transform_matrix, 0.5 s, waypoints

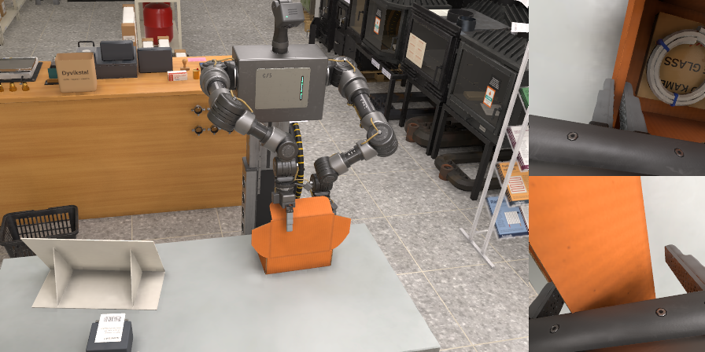R 534 -58 1033, 23 1 -97, 97 5 23, 110. L 431 119 888, 26 1 -97, 5 -100 0, 9. Base. Camera 2027 -450 2162, -84 17 -52, 18 98 4
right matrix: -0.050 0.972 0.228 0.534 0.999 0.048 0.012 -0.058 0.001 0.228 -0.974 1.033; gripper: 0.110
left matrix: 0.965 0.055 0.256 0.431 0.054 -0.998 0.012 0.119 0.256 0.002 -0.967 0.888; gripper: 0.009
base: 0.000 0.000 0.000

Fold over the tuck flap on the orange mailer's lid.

right matrix: -0.050 0.829 0.558 0.560 0.999 0.042 0.028 -0.056 0.000 0.558 -0.830 0.984
left matrix: 0.965 0.055 0.256 0.432 0.053 -0.998 0.013 0.119 0.257 0.002 -0.967 0.887; gripper: 0.000
